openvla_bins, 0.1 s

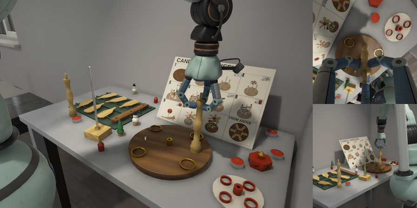R 122 12 553, -1 91 41, -50 35 -79, 19, tips 0 -18 131, 16 7 131, -14 11 131. Base. Camera 399, 1 -92 -40

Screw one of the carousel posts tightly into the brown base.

128 128 128 128 130 129 6 128 128 128 128 128 128 128 128 128 128 128 128
